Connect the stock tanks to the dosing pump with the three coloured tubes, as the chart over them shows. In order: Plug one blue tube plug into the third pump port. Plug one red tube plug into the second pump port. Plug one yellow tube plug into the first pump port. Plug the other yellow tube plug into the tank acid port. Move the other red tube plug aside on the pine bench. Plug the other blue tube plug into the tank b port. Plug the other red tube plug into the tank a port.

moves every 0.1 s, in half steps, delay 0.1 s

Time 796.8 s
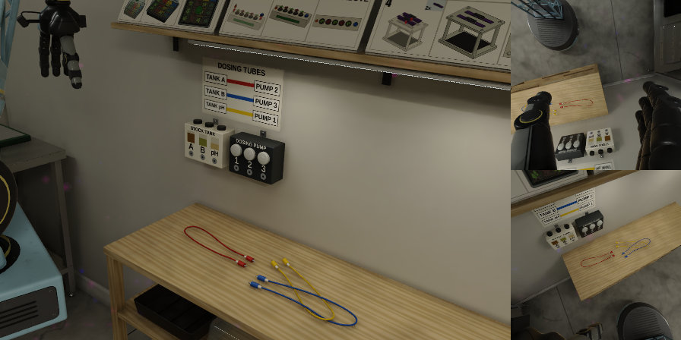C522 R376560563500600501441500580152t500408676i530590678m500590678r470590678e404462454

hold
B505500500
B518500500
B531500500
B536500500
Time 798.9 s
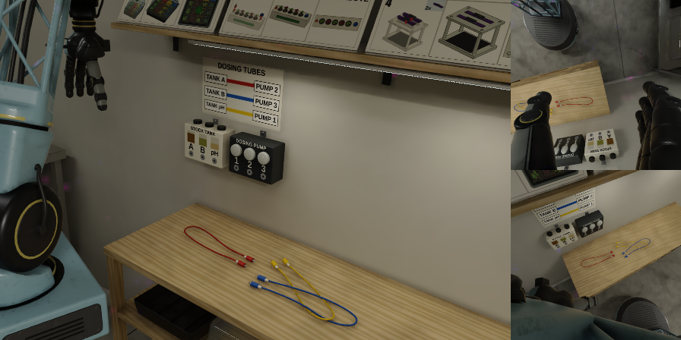C522 R388578572500600501441500580152t500408676i530590678m500590678r470590678e417478463

R500540500e500542500
R500540500e500540500
R500532498e500538498
R500520498e500532496
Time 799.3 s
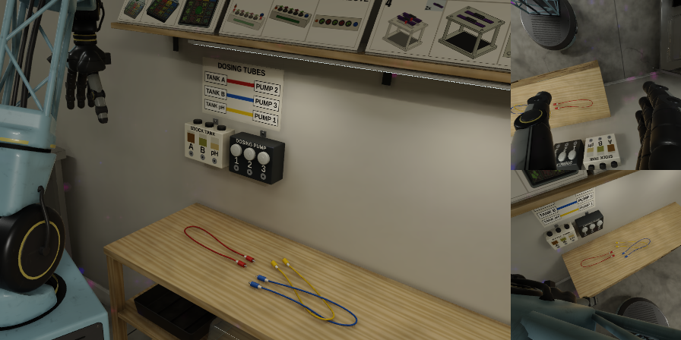C522 R388586572500600500440500580152t500408676i530590678m500590678r470590678e417487463

hold
hold
hold
hold
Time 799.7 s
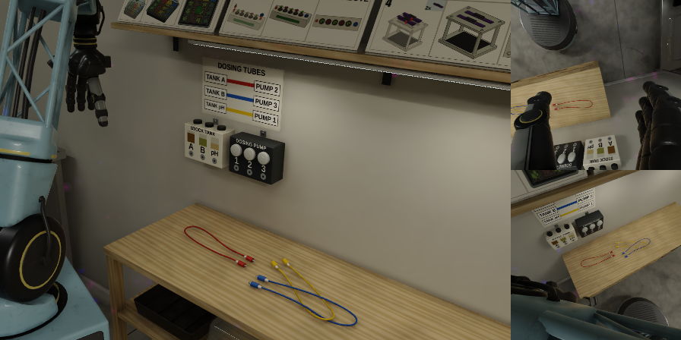C522 R388587572500600501441500580152t500408676i530590678m500590678r470590678e417489463

hold
Ri500502499r500502499
Ri500510495r500510495
Ri500520490r500520490
Ri500523487r500523487
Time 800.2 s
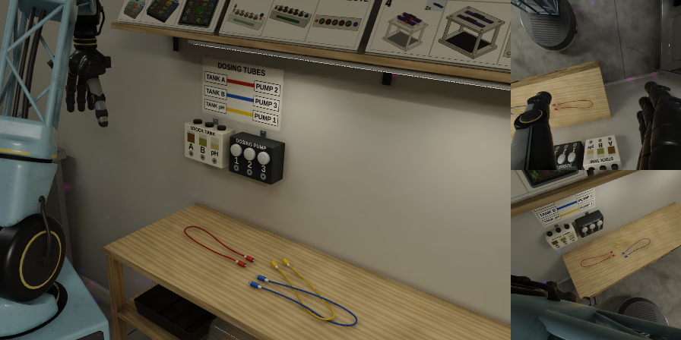C522 R388587572500600501441500580152t500408676i530599674m500590678r470599674e417489463

Ri500525484r500525484
Ri500516489r500516489
Ri500511491r500511491
hold
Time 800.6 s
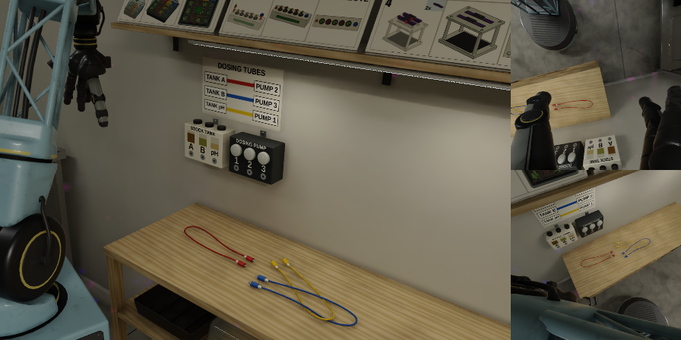C522 R388587572500600501441500580152t500407676i530623658m500590678r470623658e417489463

hold
R513510495503496494500t500503500m500497500
R527520493505490489500t500507500i500503497m500494500r500503497
R535526490508486487500t500509500m500491500
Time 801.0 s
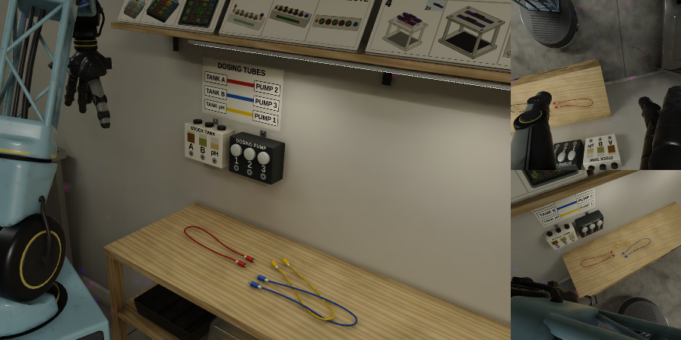C522 R391589571504600502438501578152t500410676i530622660m500587679r470622660e416488462

R542530489510484485500t500510500m500490500
R548538486512480481500t500510499m500489499
R555542482513478479500t500509499m500489499
R558546483515476478500t500507500m500490500
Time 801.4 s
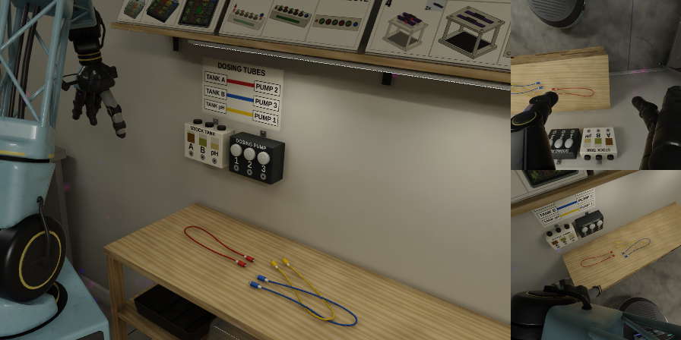C522 R403598569518598513426504567125t500424676i530621660m500571678r470621660e416486456

R563548481515474480500t500506500m500490500
R565550482514472482500t500506500m500489500
R567550482514472482500t500507500m500488500
R567552482514472484500t500508500m500488500
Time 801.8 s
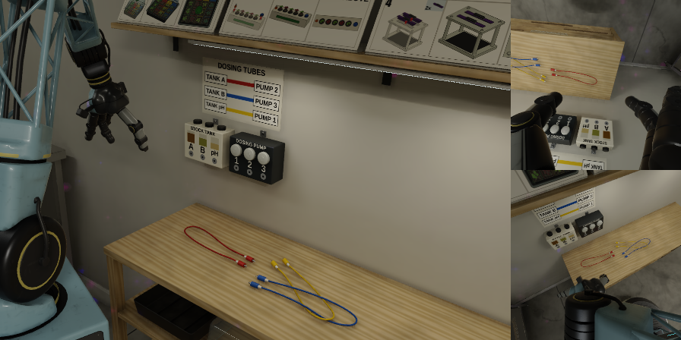C522 R416608566526593526416508553108t500429676i530621660m500561678r470621660e416484450

R567552480512472485500t500509499m500489500
R569552480509472489500t500509500m500489499
R567552480509470491500t500509500m500488494
R569552480509472495500t500509500m500488488
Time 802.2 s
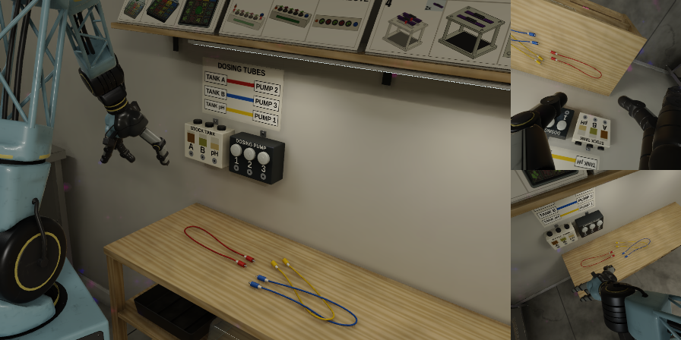C522 R431619562527588539407513534085t500438676i530621660m500546676r470621660e418483448

R567552480506472497500t500509500m500489485
R569554482506474499500t500509500m500490488
R571554482506474501500t500509498m500490493
R569552482504474502500t500510492m500490497
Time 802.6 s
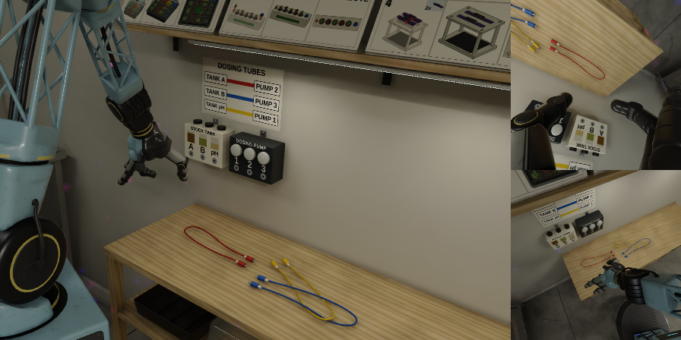C522 R447633558517586548402513513058t500450675i530621660m500531661r470621660e424485450

R567550480503476504500t500511488m500494499
R554538486503482504500t500511484m500495500
R537528490503486504500t500511488
R529522491502488504500t500510493
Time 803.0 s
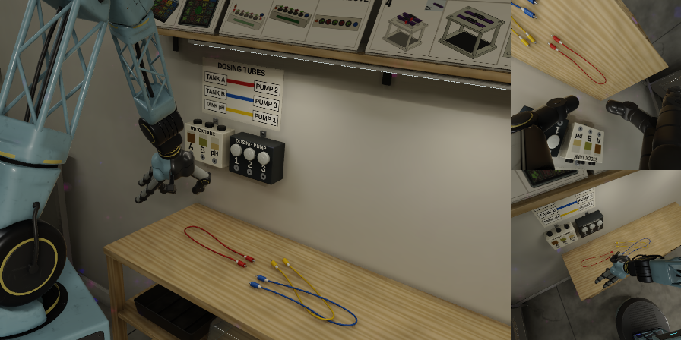C522 R457640556509586551401510501039t500463660i530621660m500525660r470621660e437488453

R531524492502490504500t500508498
R533524492502488504500t500506500
R529522493502488504500t500505501
R529520493502490504500t500504500i500503497m500498499r500503497
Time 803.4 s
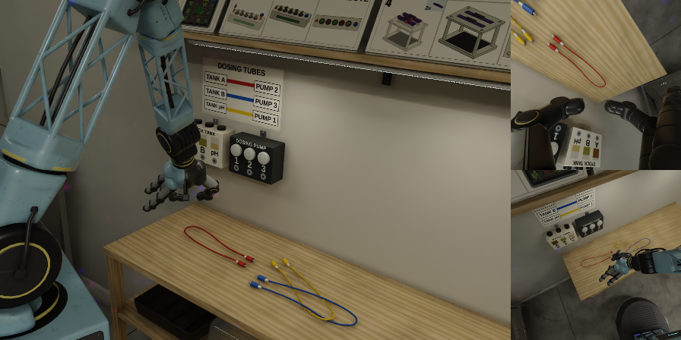C522 R463645554503586552401508493030t500471658i530621660m500524660r470621660e454493450

R529520491503490504500t500505499i500501499m500495498r500501499
R527522493503490504500t500501500i500504497m500500499r500504497e573532477
R527522493502490504500m500501501e584540470
R529524491502488504500e598552460
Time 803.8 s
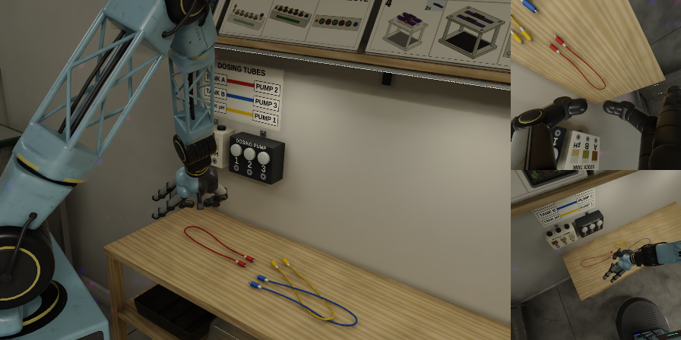C522 R469650553497585553401505485026t500474658i530623659m500523659r470623659e471500444

R531524492501488506500e603560452
R533524492501488506500e601566450
R533524492503486506500e599572448
R537526490503484506500e600584442
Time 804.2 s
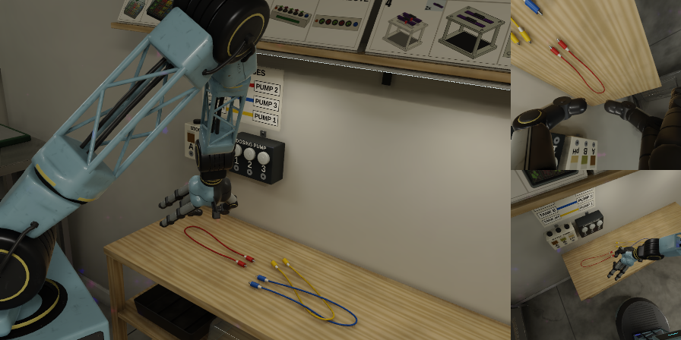C522 R476655551488584553403502476027t500473658i530625657m500524660r470625657e493514434

R539530491503484506500e596594439
R539532491503484506500e586598442
R542532489503482506500e577600443
R548534488503480506500e571604446
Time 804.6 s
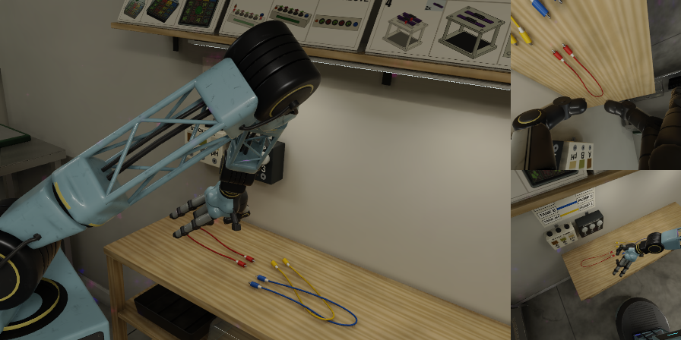C522 R484662549478583552407498463027t500473658i530625657m500524660r470625657e511534422

R550538488503478508500e562602453
R552542488501476508500e551596466
R552540488501474506500e544598471
R554542486501472506500e541610475
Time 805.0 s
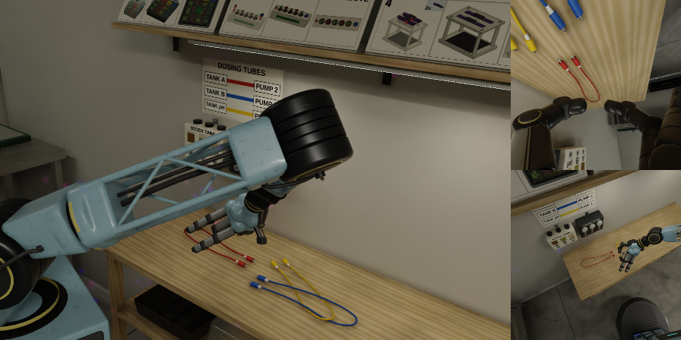C522 R497672545462580546417493445027t500473658i530625657m500524660r470625657e523556413

R560546487499470506500
R562548487500468504500
R560550487500466504500
R556550487500468504500
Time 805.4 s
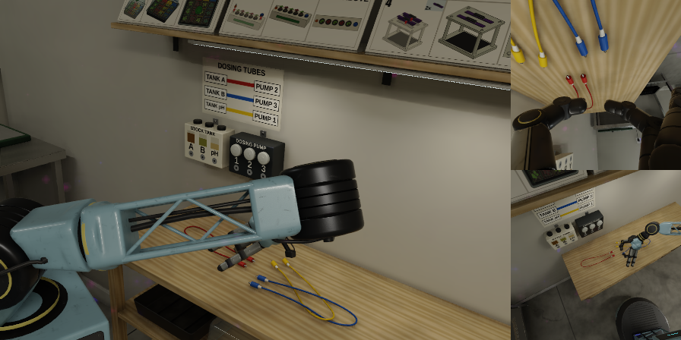C522 R508681542451579537431490428027t500473658i530625657m500524660r470625657e530580412

R548548490498474502500
R537544492498480500500e506568519
R527538495498484500500e504570515
R519534496498490500500e502548516
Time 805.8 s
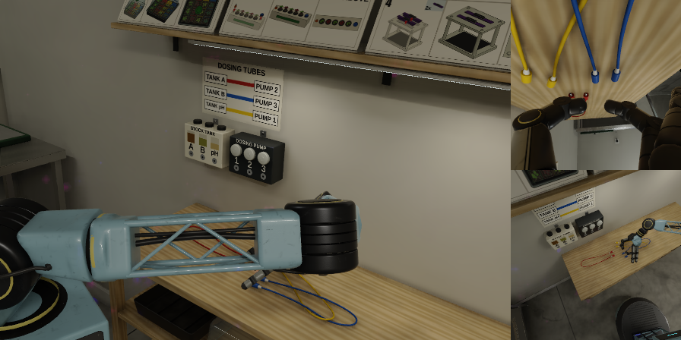C522 R517691540443578526446488417027t500473658i530625657m500524660r470625657e531596415

R510528499498494500500e501534512
R504520500e501526506
R504512500e500512502
Re502504498
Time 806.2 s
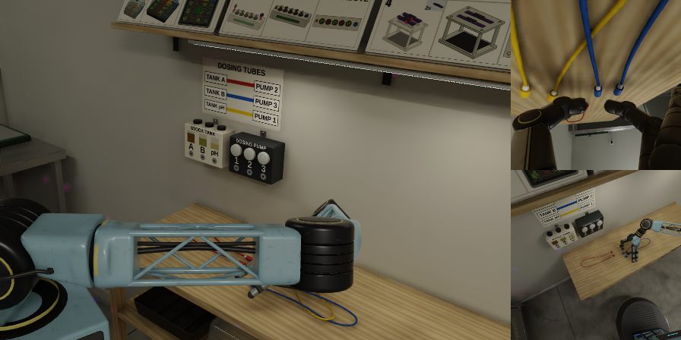C522 R518695540442578525447488416027t500473658i530625657m500524660r470625657e531602417

hold
hold
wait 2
R500500498
R500504496500498500500
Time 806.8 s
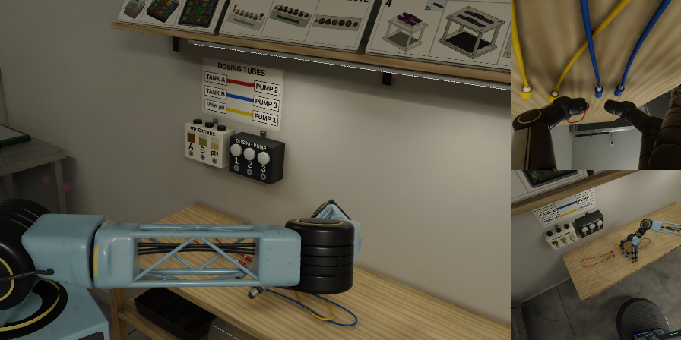C522 R518695540443578525447488416027t500473658i530625657m500524660r470625657e531602417

R500508496
R502510496500498500500
R502508496
R500508496500498500500
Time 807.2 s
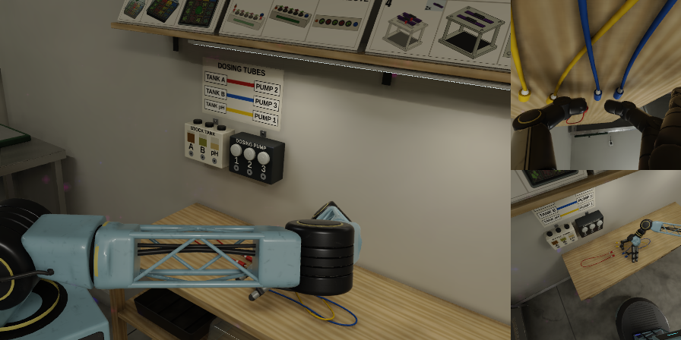C522 R519697539442578524448488415027t500473658i530625657m500524660r470625657e531603417

R500510496
R500510498
R500510500
R500510500
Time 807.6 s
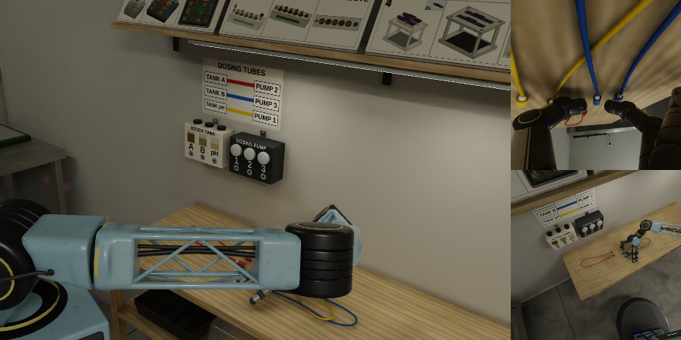C522 R519699538442578524449488415027t500473658i530625657m500524660r470625657e531605417

R500510500
R500510500
R500510500
R500498500
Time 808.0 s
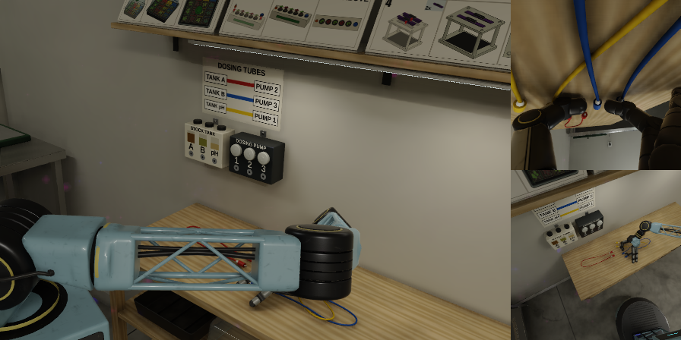C522 R519701538442578524449488415027t500474657i530625657m500524660r470625657e531606417

R500498498
hold
hold
hold
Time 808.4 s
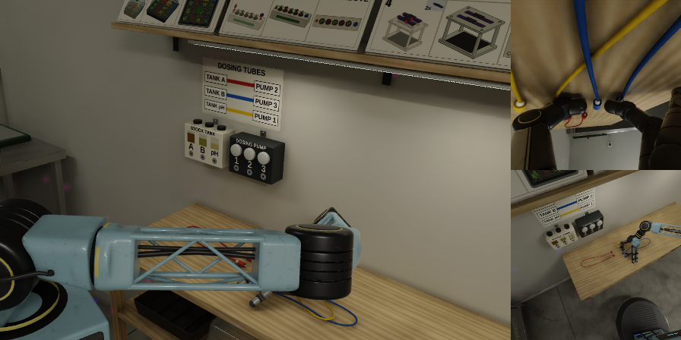C522 R519700538442578524449488415027t500474658i530625657m500524660r470625657e531605417

hold
R500500498t500503500m500496500e500506498
R501500494t500505500m500495500e499512488
Rm500495500e500522486
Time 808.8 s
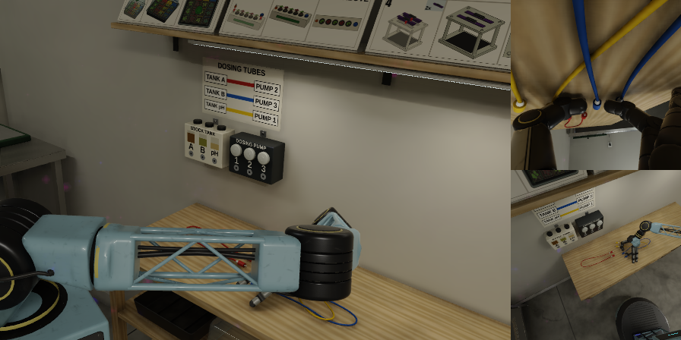C522 R519700538442578524449488415023t500475658i530625657m500521660r470625657e531606416

R500502496t500504500m500495500
Rt500503500m500495500e500514498
Rt500503500m500495499
Rt500503500m500494500
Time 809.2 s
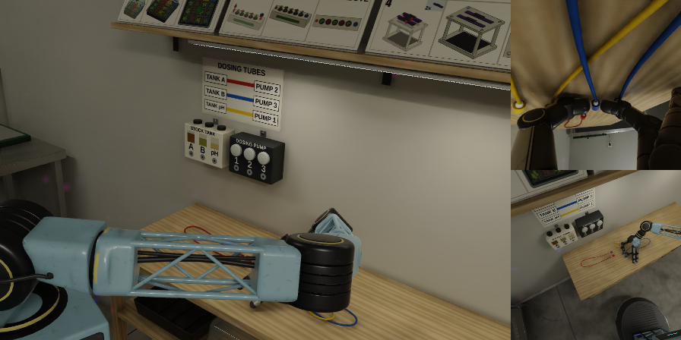C522 R519701537442578524449488415012t500480658i530625657m500515660r470625657e531609415

Rt500504500m500495500
Rt500504500m500495500
Rt500504500m500495500
Rt500502498i500499501m500494496r500499501
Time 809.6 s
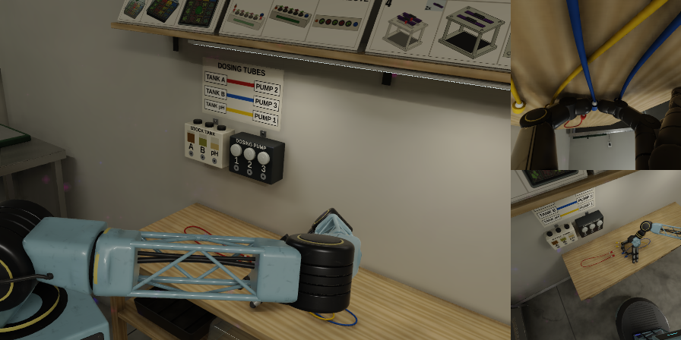C522 R519701537442578524449488415007t500482659i530625657m500512661r470625657e531609415

R500502500t500507495i500494505m500485490r500494505
Rt500513491i500493506m500477483r500493506
Rt500514491i500493506m500476483r500493506
Rt500516491i500492506m500475483r500492506
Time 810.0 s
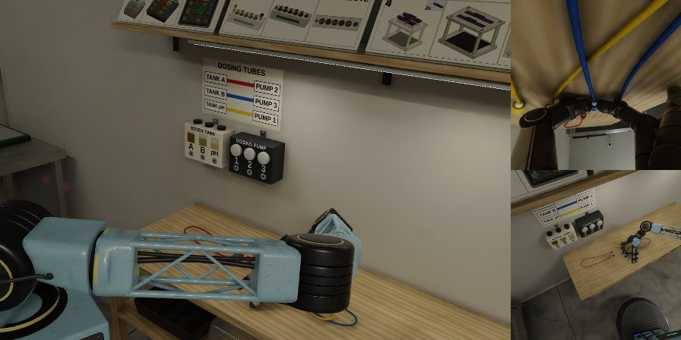C522 R519701537442578524449488415007t500482658i530619662m500512661r470618663e531609415

Ri500492506r500492506
Rt500516490i500492506r500492506
R500498502500500498500i500492506r500492505
R498476504498502496500r500492505
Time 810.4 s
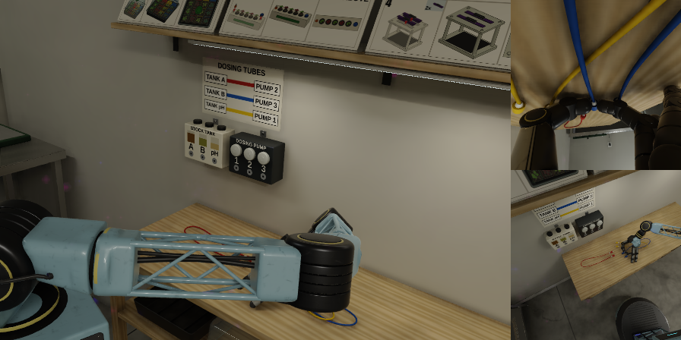C522 R519700537442578523449487415007t500482659i530616664m500511661r470610669e531609415

R493454505493504491500i500492505e501434506
R487448508482510484500t500515491i500492505m500477485r500493504e497398526
R484454516473516475500t500513492i500492505m500479487
R479464520467518470500t500515491i500492505m500477485
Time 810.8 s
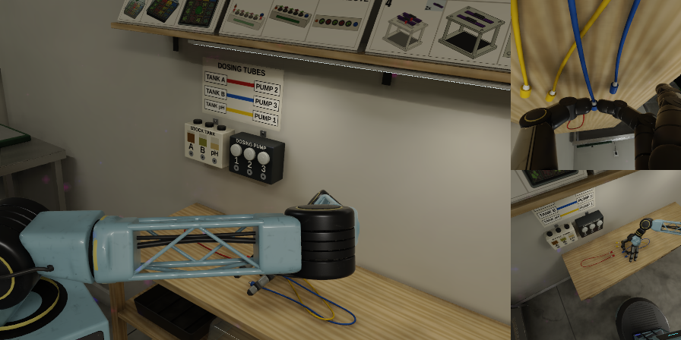C522 R517691539454587517441484421007t500482659i530605671m500511661r470601674e530590421

R477464521468520468500t500517489m500475483r500497501
R477466521468522466500i500497501
R477466523470524462500r500498501
R477466525477526459500i500499500r500497501
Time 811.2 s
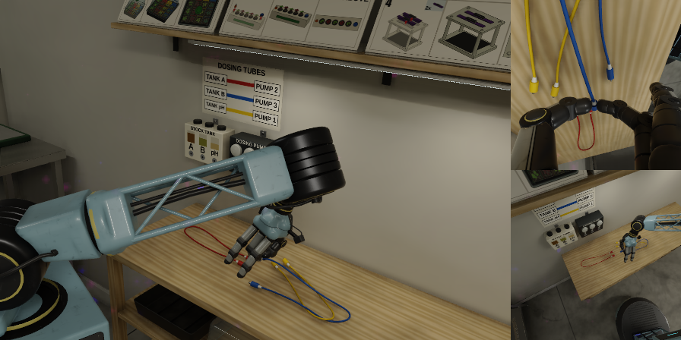C522 R513684544479598501424484437006t500481659i530599674m500511661r470598675e521564440

R475466523481528457500i500497501e433402589
R475466523485530458500
R475466523491530457500i500496502r500499500
R475464525497530455500
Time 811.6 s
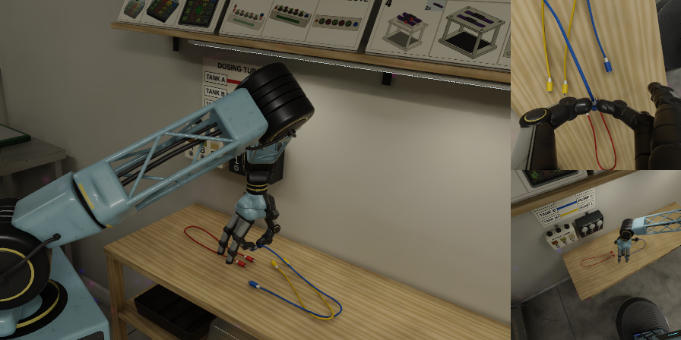C522 R508676549514599492409509459006t500481659i530596676m500511661r470595676e506544458

R475464523503530456500
R475464523509530457500
R475464525513530457500e419450557
R475462525519530460500e426458547
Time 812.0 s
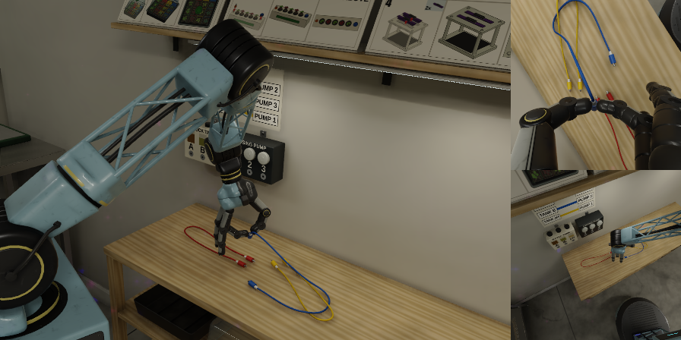C522 R504668554539592493409537479006t500481659i530595676m500511661r470595676e487530471

R475464525525528463500e428462542
R475464525530526465500e431466536
R473464525534526468500e436472532
R473462525538524470500e445476525
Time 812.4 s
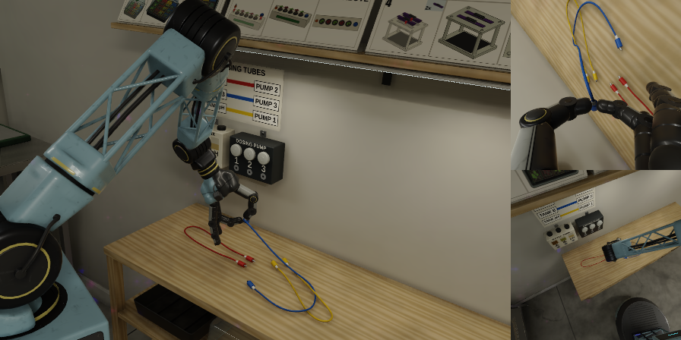C522 R499660560560580502420560508006t500481659i530595676m500511661r470595676e473522479

R475462527542520473500e453482520
R483462538541518475500
R496464550537516476500
R517472560525510477500
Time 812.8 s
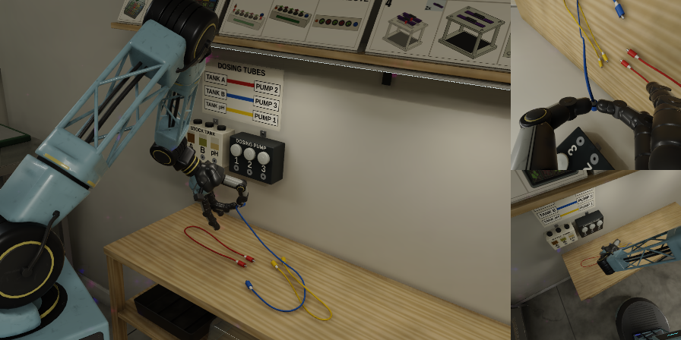C522 R495651569575564515436566538006t500481659i530595676m500511661r470595676e463520484

R532484564508504481500
R536492555500502486500
R529494540497500492500e505526523
R516498518
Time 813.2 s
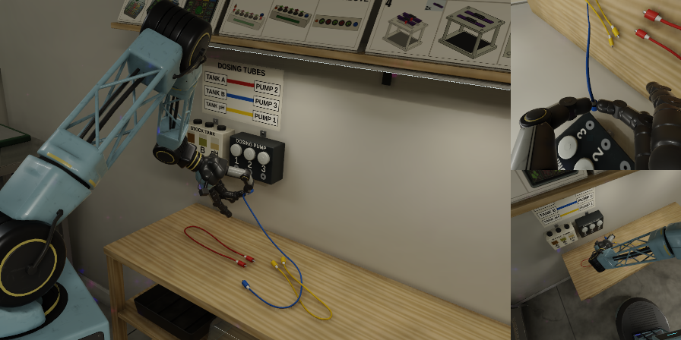C522 R502648581582556515444571542006t500481659i530595676m500511661r470595676e462526492

R507500505i500499500m500477485
Rt500515490m500479487r500499501
Rt500512492i500497501m500484491r500497501
Rt500509494m500488494
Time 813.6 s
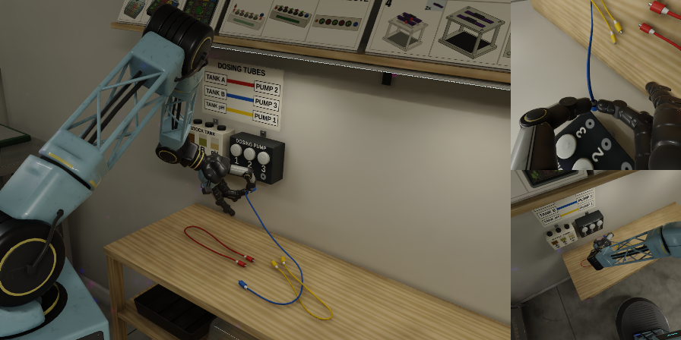C522 R503648581582555515444572541006t500481659i530594677m500511661r470594677e462527492

Ri500499500r500499500
Ri500501500
hold
hold
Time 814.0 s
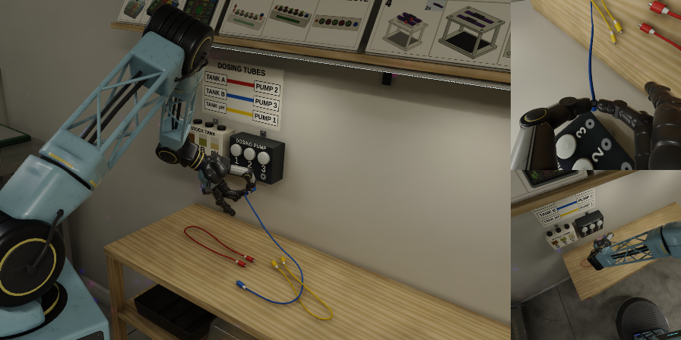C522 R503648581582555515444572541007t500482659i530594677m500511662r470592677e462527492

hold
R512496514500502498500i500500499m500487492r500502500
R525494525502506496500
R527494527502506498500
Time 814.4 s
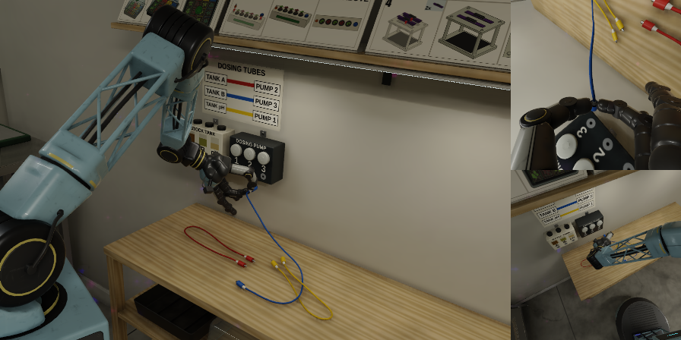C522 R505648584583554514446572543007t500482659i530593677m500511662r470595676e463529493

R519494523502504498500
R511496511
hold
R500500500500500500500
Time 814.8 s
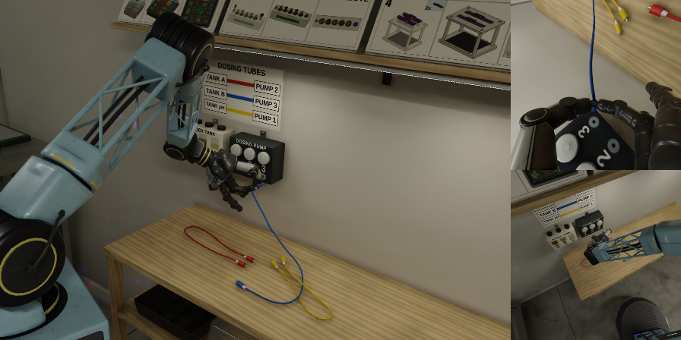C522 R508647587584553512447572545007t500482659i530594676m500511662r470595677e463531495

R500498498
hold
hold
R499492510498498502500
R498484520495496505500
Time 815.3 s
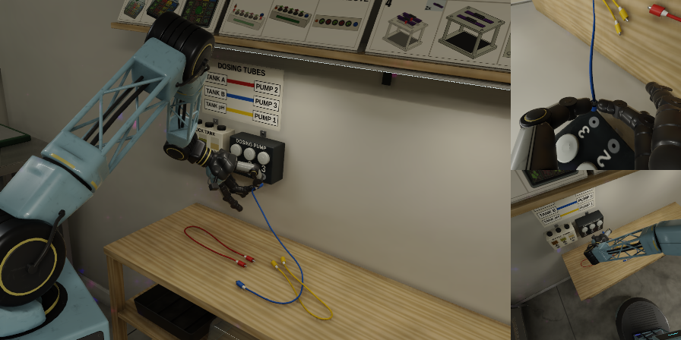C522 R508647587583554512447572544007t500482659i530594676m500511662r470595677e463531495

R497480524493496505500
R499484522493496505500
R504490519
R508496513500498502500t500508495
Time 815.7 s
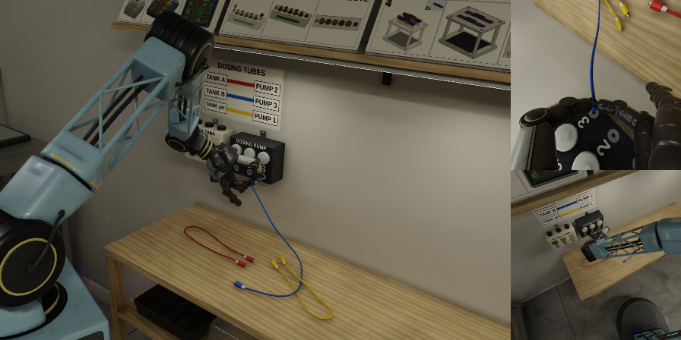C522 R508643592581557512443572540007t500482659i530594676m500511662r470595677e463531495

R509498511e508510501
R507500509
R507500507t500510494i500501500m500485490
R507498507t500511493m500482488
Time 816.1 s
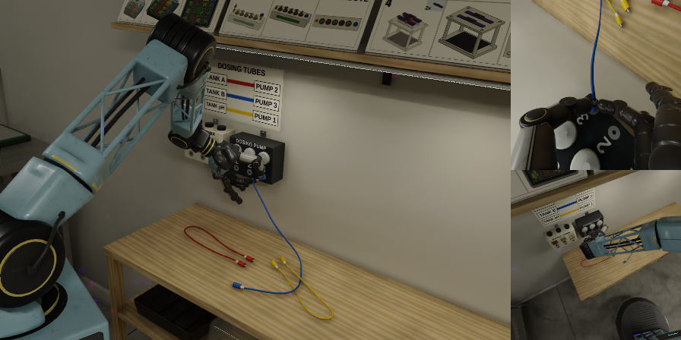C522 R509643594581558513442572539007t500482658i530594676m500512662r470595677e464532495

R507498507t500513493m500480487
R509500509t500514492m500478485
R509500509t500515491m500476483
R511500511t500516490m500475482
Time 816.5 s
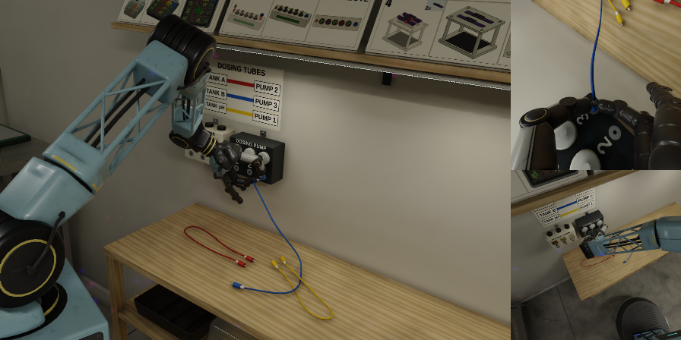C522 R510643595581558513442572539007t500482659i530595676m500512661r470595677e464533495

R511500511
R511500511
R509500507
hold
